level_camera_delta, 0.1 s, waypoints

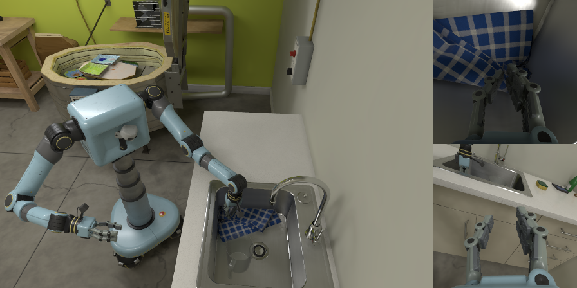R -399 1032 614, 98 18 -8, -2 -34 -94, 39. L 56 1209 814, -12 99 1, -97 -11 -21, 6. Camera 2031, -1 68 74, 100 1 0

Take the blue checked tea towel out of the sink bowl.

R500500500499501500500 L495506504500501501534
